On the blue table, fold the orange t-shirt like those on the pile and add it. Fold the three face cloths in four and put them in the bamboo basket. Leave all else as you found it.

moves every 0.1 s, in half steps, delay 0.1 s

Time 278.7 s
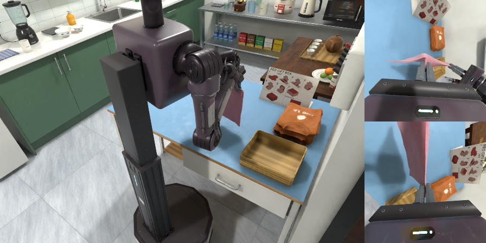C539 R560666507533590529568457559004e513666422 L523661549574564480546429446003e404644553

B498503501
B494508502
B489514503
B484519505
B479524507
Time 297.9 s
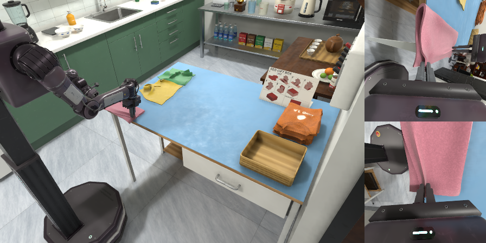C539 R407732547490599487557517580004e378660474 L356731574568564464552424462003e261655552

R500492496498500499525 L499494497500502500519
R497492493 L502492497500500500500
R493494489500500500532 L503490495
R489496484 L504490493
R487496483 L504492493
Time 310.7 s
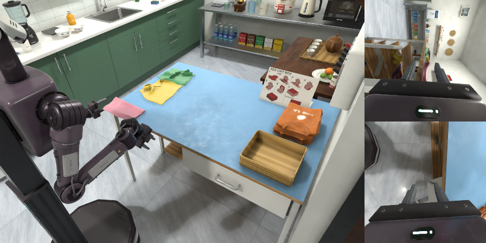C539 R445723475527589537552454572046e380692386 L355734592561501579502400500049e289696473

L533498473
L529498476
L520498482
L511498490
hold
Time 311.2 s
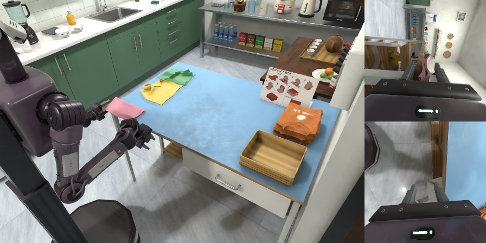C539 R445723475527589537552454572046e380692386 L362734587559500581500400500049e294696468

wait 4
L498500499
hold
hold
hold
L500498500500500500481
hold
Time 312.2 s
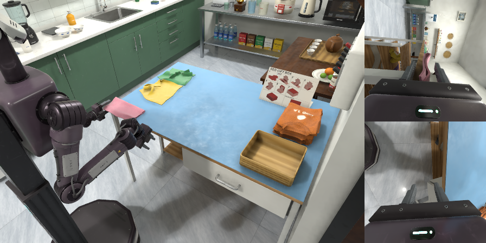C539 R445723475527589537552454572046e380692386 L362734587559500581500400500049e294696468

hold
hold
hold
hold
L499498497500500500482
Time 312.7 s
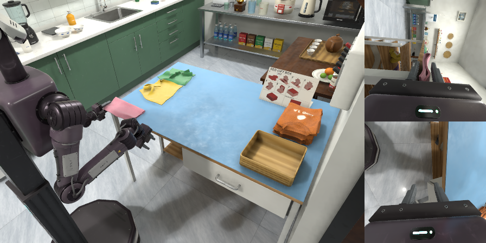C539 R445723475527589537552454572046e380692386 L362734587559500581501400500030e294696468

L498496499
L498496499500500500492
L498496499500500500494
hold
hold
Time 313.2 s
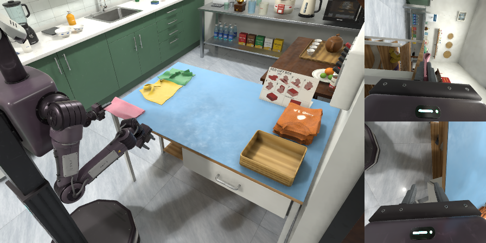C539 R445723475527589537552454572046e380692386 L362733587559500581501400500007e294696468

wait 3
L499496497
hold
hold
L500498500
hold
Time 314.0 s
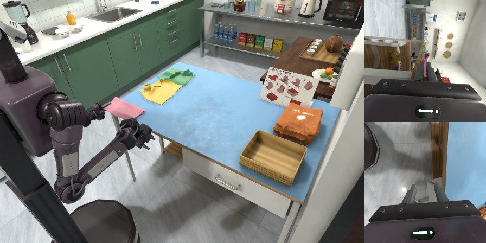C539 R445723475527589537552454572046e380692386 L362733587559500581501400500007e294696468

hold
hold
L499494497504500505500
L500490496508500510500
L503486495511500516500
L506482494515500521500
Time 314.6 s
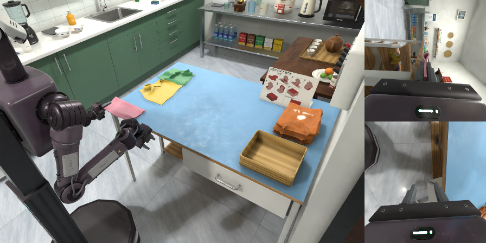C539 R445723475527589537552454572046e380692386 L363732587559500581506400496007e293696468

L507478493519500523500
L507478493519500526500
L508478491521500527500
L508476491521500527500
L511476490519500526500
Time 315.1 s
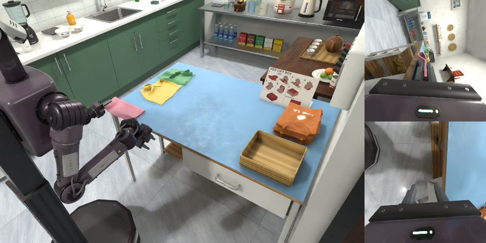C539 R445723475527589537552454572046e380692386 L365726585559500581529407478007e290696466

L512478488519500526500
L515478488521500527500
L515476488521500527500
L516476486519500526500
L517476484519500526500
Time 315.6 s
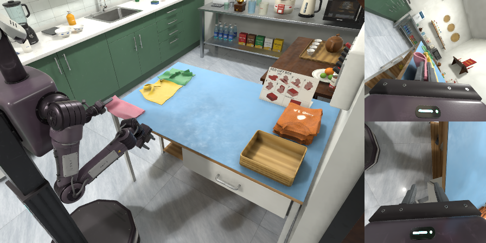C539 R445723475527589537552454572046e380692386 L369720582559500581551423462007e287695466

L518478485519500526500
L518476485521500527500
L519476484520500529500
L520474482518500528500
L520474482519500526500
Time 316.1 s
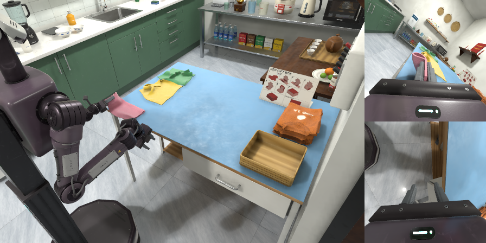C539 R445723475527589537552454572046e380692386 L374714578559500581569447450007e285694466

L520476482519500526500
L522476480519500526500
L523478481521500527500
L523482481521500527500
L523486481519500526500
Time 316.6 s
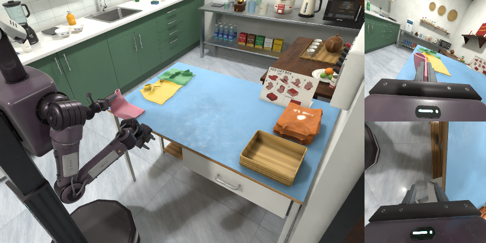C539 R445723475527589537552454572046e380692386 L380708574559500581578473443007e284694466

L522488480519500526500
L522488480521500527500
L523490481521500527500
L523494481519500526500
L523496481518500528500
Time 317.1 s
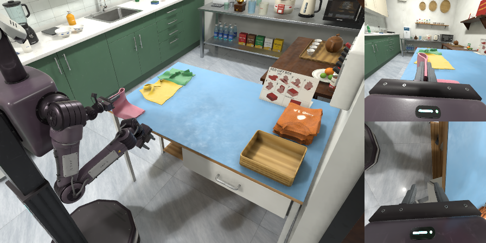C539 R445723475527589537552454572046e380692386 L387705569559500581581508441007e285695468

L523496481518500528500
L522498480519500526500
L520504482519500526500
L520508482521500527500
L522510483521500527500
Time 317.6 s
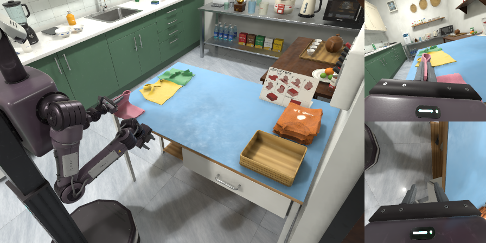C539 R445723475527589537552454572046e380692386 L393706564559500581574539446007e288695470

L522512483519500526500
L520514482519500526500
L522518480519500526500
L520516482519500526500
L520518482518500528500
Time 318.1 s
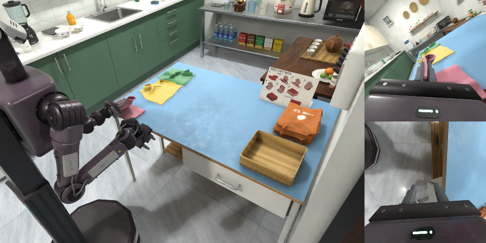C539 R445723475527589537552454572046e380692386 L400710559559500581561566456007e291696473

L520520482520500529500
L522520483521500527500
L520522482519500526500
L520524482519500526500
L520526482519500526500
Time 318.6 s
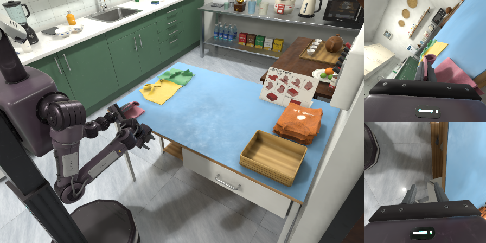C539 R445723475527589537552454572046e380692386 L406716555559500581541586470007e297697475

L519524484519500526500
L519524484518500528500
L516522486520500529500
L515520488519500526500
L512518488517500522500
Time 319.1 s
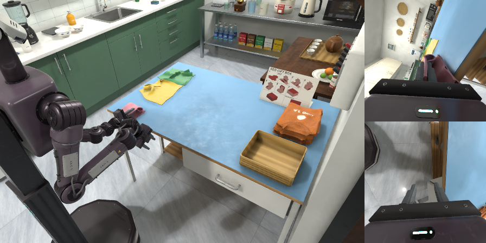C539 R445723475527589537552454572046e380692386 L411723551559500581517598488007e303697476

L508514491515500518500
L505512491509500515500
L503506495506500509500
L501502498502500504500
hold
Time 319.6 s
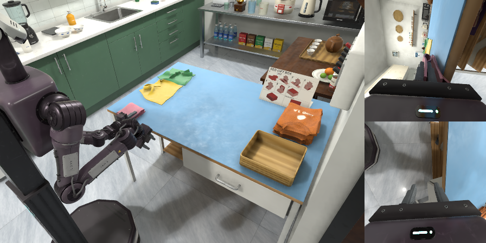C539 R445723475527589537552454572046e380692386 L414727549559500581503600498007e305697477

L498498499500500500500
hold
L498498499500500500506
hold
L498496499500500500512
L498494499
L498492499
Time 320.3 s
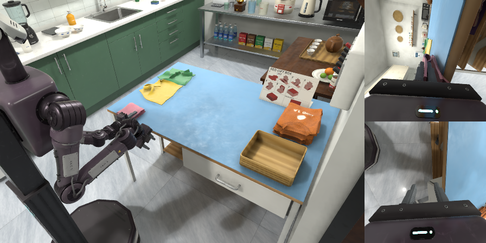C539 R445723475527589537552454572046e380692386 L414726549559501581503600497018e305697477

hold
L502496497
L508498491502500501500
L516498486503500502500
L520500479505500503500
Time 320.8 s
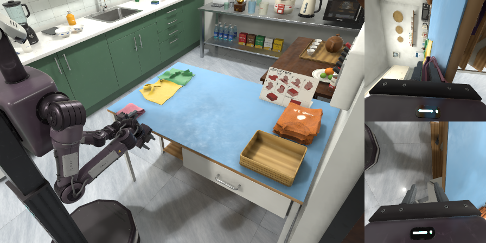C539 R445723475527589537552454572046e380692386 L415726548559500581502600498019e306697477

L520500472505500503504
L509500463
L492500455500500500522
L478502451
L471504456500500500540
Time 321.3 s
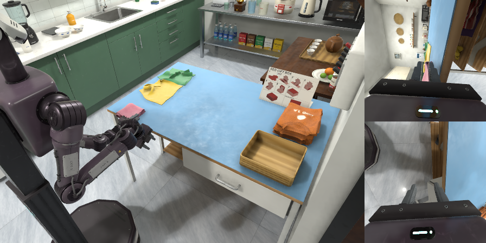C539 R445723475527589537552454572046e380692386 L417726537559500581500600500033e307697471

L472510469500500500528
L476520483500500500524
L465540495
L454554509
L440554524
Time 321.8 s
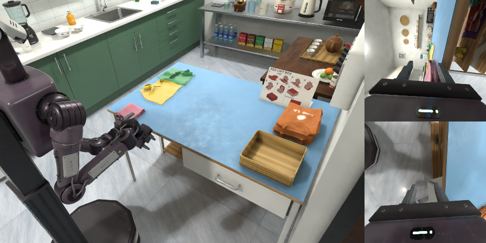C539 R445723474527589537552454572046e380692386 L414724533560492579506600505063e305697470

L429554539
L416556552
L447512540
L467498527
L477498514
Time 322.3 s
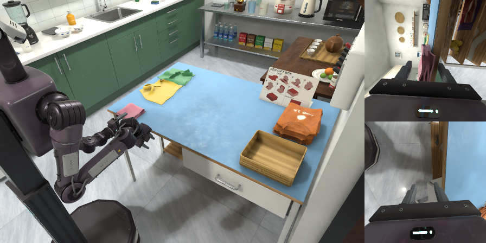C539 R444723476527589537552454572046e379692386 L399731543559499581501600501070e293697474

L482498510
L486498510
L491500506
hold
L498498499
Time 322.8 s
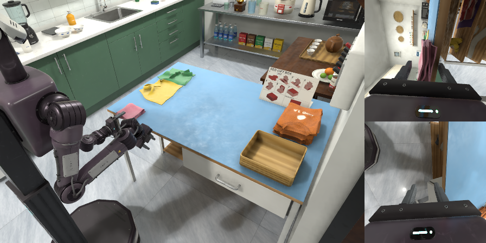C539 R445723475527589537552454572046e379692386 L397731545559500581500600500070e291696475

hold
L498498499500500500470
L498496499
L498490499499500502500
L498484499
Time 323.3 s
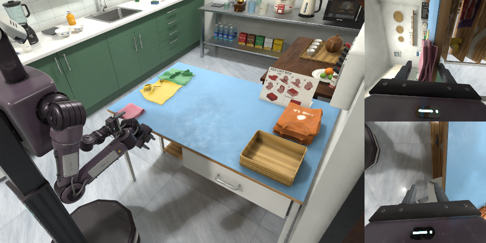C539 R445723475527589537552454572046e380692386 L397730545559500581500600500070e290696475

L500482500
L500482500
L498484499
L498488499
L499494502500500500488e501500510
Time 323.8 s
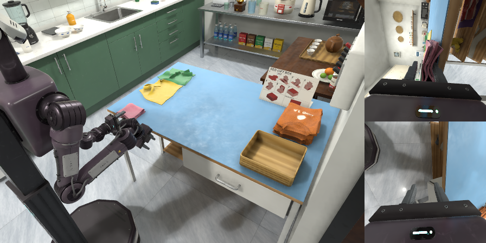C539 R445723475527589537552454572046e380692386 L397726545559501581499600500040e289696476

L502498504
L503498507501500498484
L504498505
L502498504500500500493
L501500503500500500493
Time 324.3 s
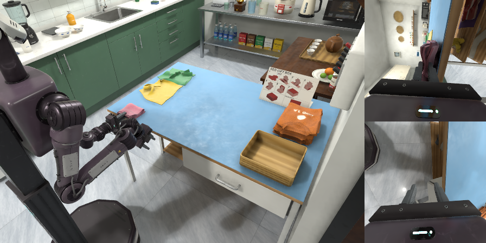C539 R445723475527589537552454572046e380692386 L398726547559500581500600500010e289696477

L499502502500500500495
L498502499500500500495
L498502499500500500495
hold
hold
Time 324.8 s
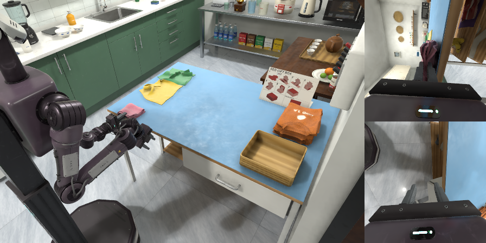C539 R445723475527589537552454572046e380692386 L398727547559500581500600500010e290696477

hold
L498492499496500502500
L496482500493500503500
L492472497490500505500
L492466497489500507500
L490462501486500510500
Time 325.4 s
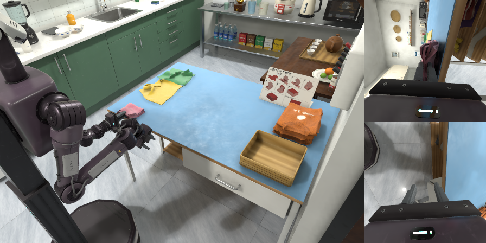C539 R445723475527589537552454572046e380692386 L397722547559507581496600494009e286695478

L487462502484500511500
L486460500484500511500
L485460498484500511500
L485466498486500510500
L487474499488500509500
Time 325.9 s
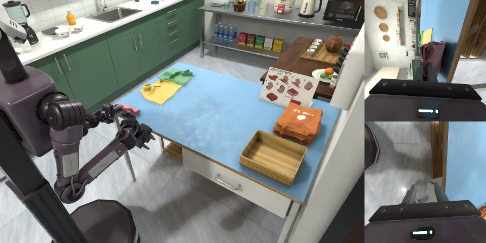C539 R445723475527589537552454572046e380692386 L394712547557524578486597480009e280693479

L490480501491500506500
L493486500495500504500
L496492500496500502500
hold
hold
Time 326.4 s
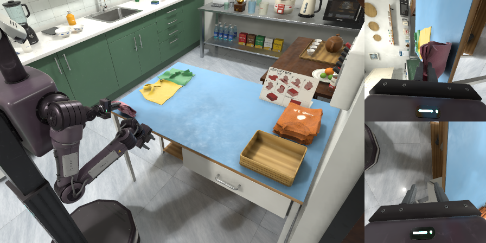C539 R445723475527589537552454572046e380692386 L392708547556532577482595474009e279693479

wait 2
R498496499 L498494499
R498486499e501488503 L498484499e502488501
R498470499e503470499 L498472499e502470501
R498458499e499460502 L499458497e502460501
R499448497e488460516 L499448497e502460501
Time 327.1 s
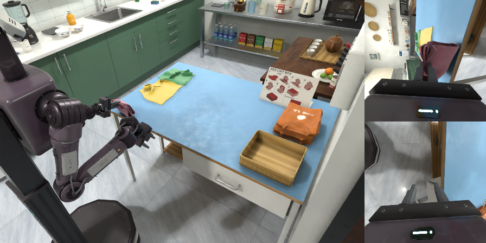C539 R445718475527589537552454572046e379687387 L392704547556531577482595474009e279688480

R499450497e489462517 L498450499e502460501
R498454499e495462511 L498454499e502460501
R500458500e500462504 L498458499e502460501
R500458500e502460501 L498460499e500460500
R498460499e505460496 L498462499e500460500
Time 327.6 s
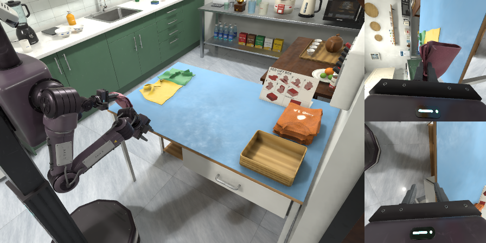C539 R445706475527589537552454572046e377676389 L392691547556531577482595474009e279677480

R498460499e504460498 L497460498e500460500
R498460499e504460498 L498462496e502460501
R498458499e502460501 L499460497e502460501
R498462499e506458494 L500462500e503460499
R498474499e519458481 L498472499e501462498
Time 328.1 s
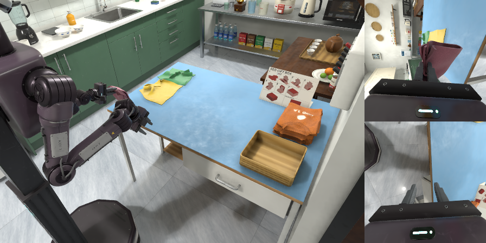C539 R445694475527589537552454572046e378665388 L392680547556531577482595474009e279665480

R499488497e515476483 Le500478500
L499496497
hold
hold
hold
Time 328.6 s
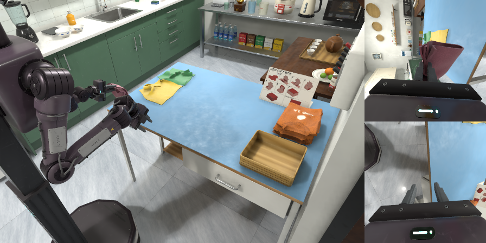C539 R445692475527589537552454572046e379662386 L392678547556531577482595474009e279663479

hold
hold
hold
B503499496
B508499489
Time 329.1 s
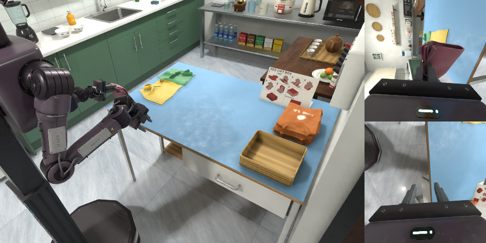C539 R445692475527589537552454572046e380662386 L392678547556531577482595474009e280663480

B515498480
B521497472
B527496464
B532495456
B538494449
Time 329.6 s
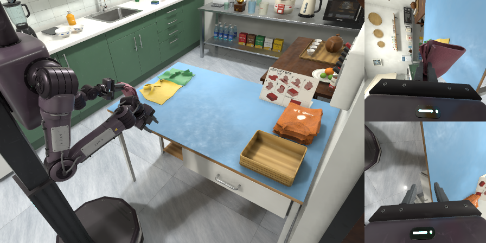C539 R457692471531589534559454566046e384662390 L412678549564531570479595476009e295663495

B542493443
B546492437
B550490432
B553490428
B555489424
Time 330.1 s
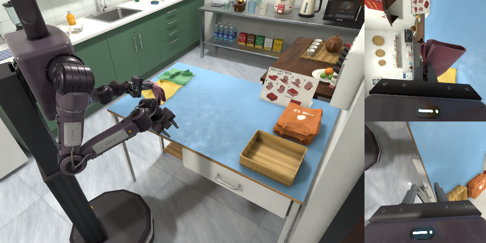C539 R483692459538589526573454550046e393662398 L457678545578531553474595482009e334663521

B557489422
B559489420
B558489420
B558488420
B558488421
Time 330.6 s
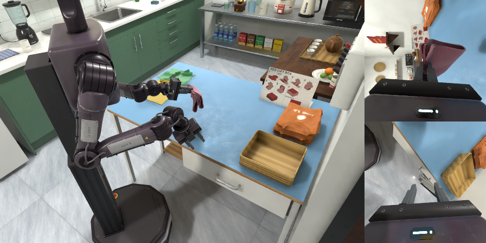C539 R509692437544589515584454529046e404662402 L507678527590532530470595489009e376663536

B556489423
B554490426
B551491430
B548491435
B543492441
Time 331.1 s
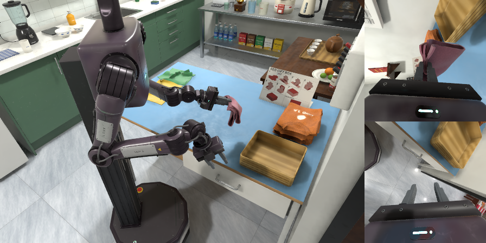C539 R528692407546589502589454503046e418661404 L553678493595532503468595498009e429663540

B539493447
B534495454
B528496461
B523497469
L496498502501500498500 B517497477
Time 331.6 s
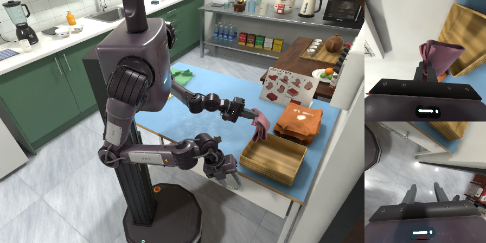C539 R536692382545589492588454485046e428661402 L578678462593532484469595505009e469663533

B511498486
B504499494
hold
hold
hold
